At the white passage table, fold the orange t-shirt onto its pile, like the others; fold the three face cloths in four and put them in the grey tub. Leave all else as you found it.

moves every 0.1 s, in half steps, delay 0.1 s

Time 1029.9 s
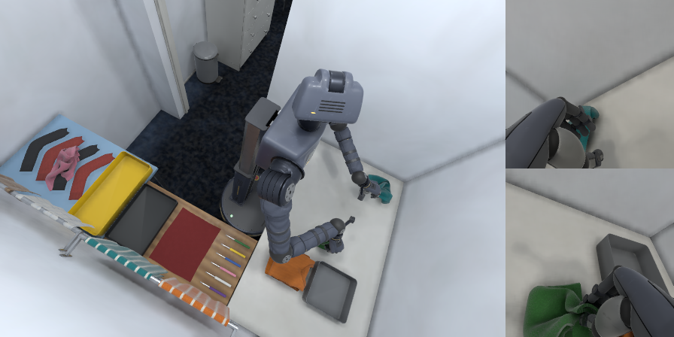C568 R643807268495599513547514413003t512532625i522549625m503550627r487548622l473549609e559742255 L708802336525597495405526520028t515475625i521431625m504432625r488432622l473429609e644743417

R497502497506530502500e513504511
R497502497506528502500
R499502497503524503500
R499502497503520503500
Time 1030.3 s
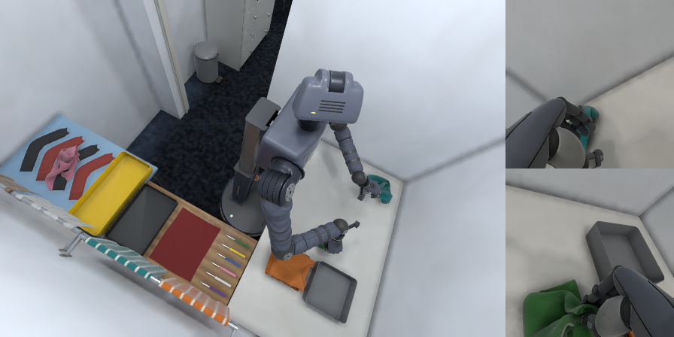C568 R643808268496598518527518405003t512532624i522549625m503550627r487548622l473549609e561743258 L708802336525597495405526520028t515475625i521431625m504432625r488432622l473429609e644743417

R499502497504516501500
R498502499502512501500
R498500499
R500500500500502500500t510549472
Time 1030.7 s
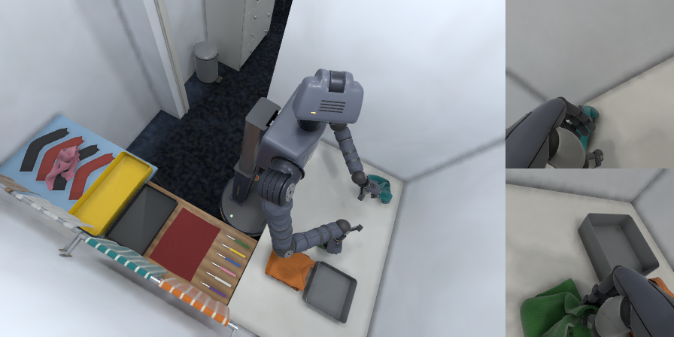C568 R642808268497598521514521403003t511532624i522549625m503550627r487549622l473549609e563744260 L708802336525597495405526520028t515475625i521431625m504432625r488432622l473429609e644743417

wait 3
Rt510548474i496475486m502484491
Rt508536484i498487493m501494495r499506501l497508502
Rt505508497i499511500m500516500r499521502l497521502
Rt504484500i501529501m500525499r499528500l499528501
